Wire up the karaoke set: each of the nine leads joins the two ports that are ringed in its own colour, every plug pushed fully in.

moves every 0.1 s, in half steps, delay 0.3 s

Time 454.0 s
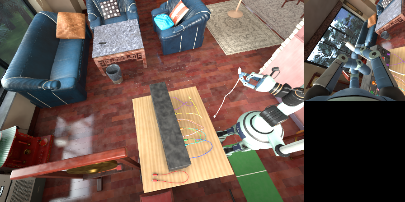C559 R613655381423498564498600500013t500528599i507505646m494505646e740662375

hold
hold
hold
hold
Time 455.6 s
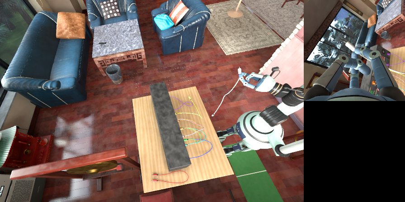C559 R613655381423498564498600500013t500528599i507505646m494505646e740662375

hold
hold
hold
hold
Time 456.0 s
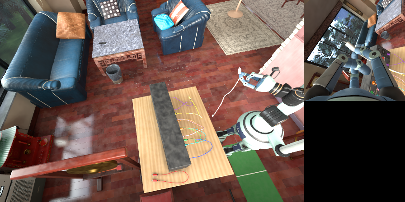C559 R613655381423498564498600500013t500528599i507505646m494505646e740662375

hold
hold
hold
hold
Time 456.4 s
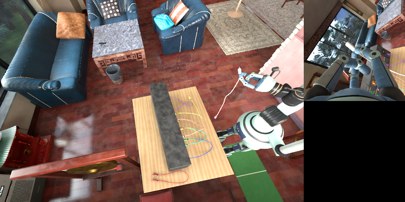C559 R613655381423498564498600500013t500528599i507505646m494505646e740662375

hold
hold
hold
hold
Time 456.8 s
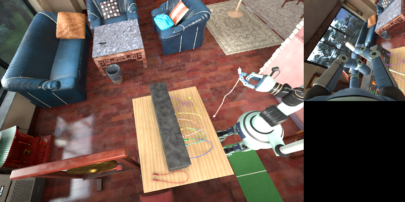C559 R613655381423498564498600500013t500528599i507505646m494505646e740662375

hold
hold
hold
hold
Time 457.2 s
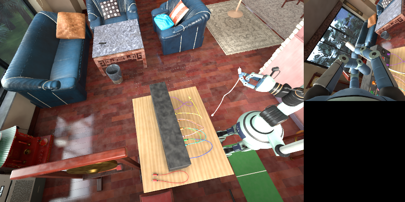C559 R613655381423498564498600500013t500528599i507505646m494505646e740662375

hold
hold
hold
hold
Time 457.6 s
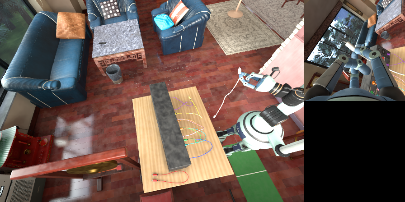C559 R613655381423498564498600500013t500528599i507505646m494505646e740662375

hold
hold
hold
hold
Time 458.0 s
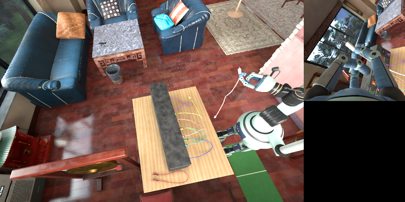C559 R613655381423498564498600500013t500528599i507505646m494505646e740662375

R498500496500498500500
R498502490500496500500
R495504484500494500500
R493504478500492500500
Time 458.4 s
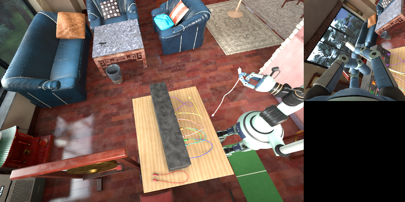C559 R613655381423498564498600500013t500528599i507505646m494505646e740662375

R491504472498488498500
R491506468498486498500
R491506462500486498500
R487508456500484498500
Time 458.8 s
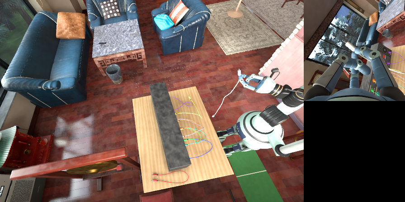C559 R612655377420499560498600500013t500528599i507505646m494505646e739662379

R484508451500482498500
R484510447500482498500
R482514449502484496500
R480520455504486494500
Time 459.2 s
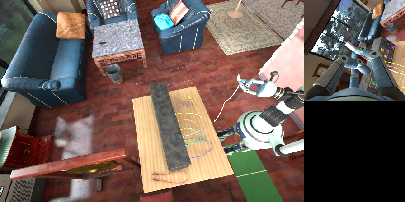C559 R609657368413500550500600499013t500528599i507505646m494505646e734662384

R479526459506488492500
R477530463508490492500
R477536473510494492500
R477542483510496490500
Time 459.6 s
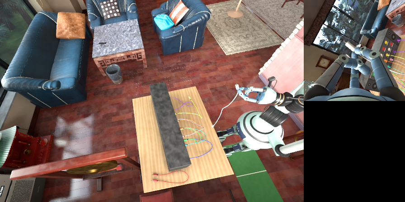C559 R605661356408503540504600501013t500528599i507505646m494505646e728660386

R480546493510498488500
R480550503510502488500
R480556515512504488500
R481560525512506486500
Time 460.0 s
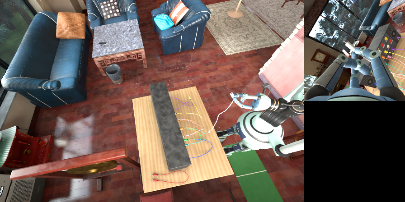C559 R599669351407507536511599509013t500528599i507505646m494505646e724656381

R479564535512508486500
R479568543509508484500
R480572555507508482500
R480572563507510480500
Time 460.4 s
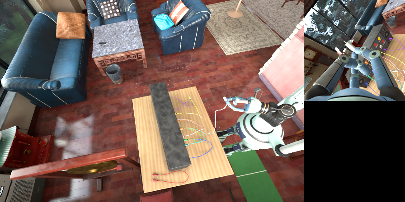C559 R595682355409513540521596516013t500528599i507505646m494505646e723653373

R480574565505510480500
R480574563501506480500
R478572563497504478500
R478572563493504478500
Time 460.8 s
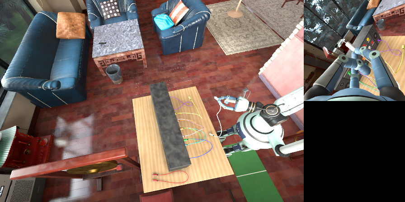C559 R591698367415522547535591520013t500528599i507505646m494505646e719650360

R478572563489502478500
R476570563485500478500
R474566557483498481500
R474564553481496481500
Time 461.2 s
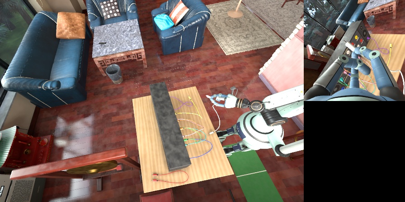C559 R586715381421537549550585517013t500528599i507505646m494505646e708647351

R470564549479494481500
R467564543477492479500
R465562539475490479500
R463560535475490481500
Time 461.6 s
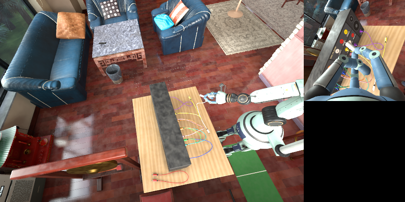C559 R580730393427555541562578507013t500528599i507505646m494505646e692646349

R461560531475488481500
R461558525475486481500
R459556521477486483500
R455554518479486485500
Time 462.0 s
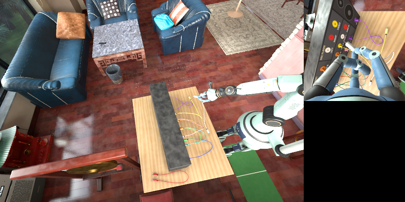C559 R572744401434572524573568499013t500528599i507505646m494505646e673649357

R452550512481486485500
R450548506484486487500
R448544500488484490500
R448540496490484492500
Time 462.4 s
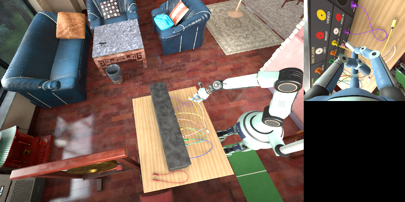C559 R563757405443582504582557496013t500528599i507505646m494505646e656656368

R450536494492488494500
R454534494492490494500
R458530493494490496500
R462526495496490498500
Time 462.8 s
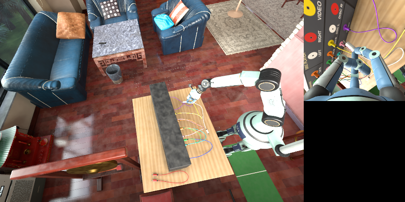C559 R552766405451587490587549501013t500528599i507505646m494505646e643666375

R466522495498492500500
R468518495498494500500
R474512495500496500500
R478510495500498502500
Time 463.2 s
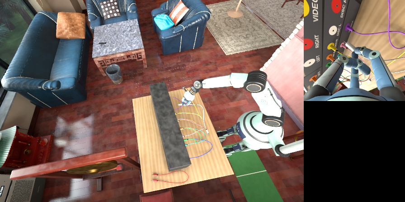C559 R543773404455587482588547506013t500528599i507505646m494505646e634674379

R480506495500498504500
R484506497
R488504498
R492504498
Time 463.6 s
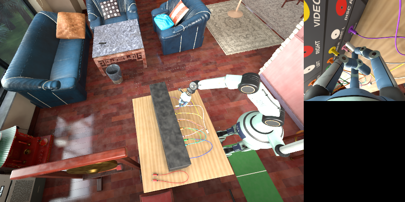C559 R537775402455587481588547508013t500528599i507505646m494505646e630677380

R496502500
R498500500
hold
hold
